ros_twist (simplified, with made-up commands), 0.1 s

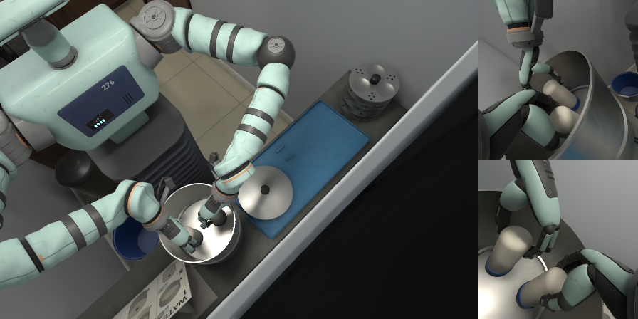R 428 -79 259, 0 1 -100, 100 -2 0, 40, tips 12 11 104, 19 63 105, 3 64 105. L 433 14 259, 0 0 -100, -9 100 0, 40, tips 14 -12 104, 18 -65 106, 3 -63 105. Base. Camera 611 16 989, -31 20 -93, 68 73 -7

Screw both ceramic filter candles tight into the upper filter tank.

right_twist: {linear: {x: -0.001, y: -0.005, z: -0.001}, angular: {x: 0.02, y: 0.02, z: -1.83}}
right_gripper: {position: 0.025}
right_thumb: {thumb_x: 0.000, thumb_y: 0.000, thumb_z: 0.000}
right_index: {index_x: 0.000, index_y: 0.000, index_z: 0.000}
right_middle: {middle_x: 0.000, middle_y: 0.000, middle_z: 0.000}
left_twist: {linear: {x: -0.006, y: -0.002, z: 0.009}, angular: {x: -0.04, y: 0.01, z: -1.90}}
left_gripper: {position: 0.025}
left_thumb: {thumb_x: 0.000, thumb_y: 0.000, thumb_z: 0.000}
left_index: {index_x: 0.000, index_y: 0.000, index_z: 0.000}
left_middle: {middle_x: 0.000, middle_y: 0.000, middle_z: 0.000}
cmd_vel: {linear: {x: 0.000, y: 0.000}, angular: {z: 0.00}}
